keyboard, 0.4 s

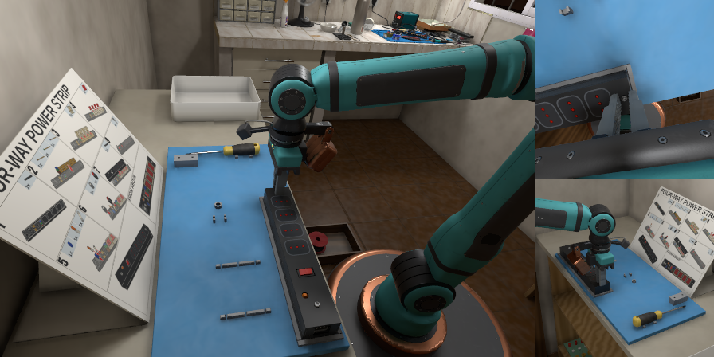R 64 450 560, 0 100 0, -17 0 99, 14. Camera 514, 5 61 79, 100 -9 0

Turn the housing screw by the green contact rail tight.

> d1 r28 s8 q2 x1
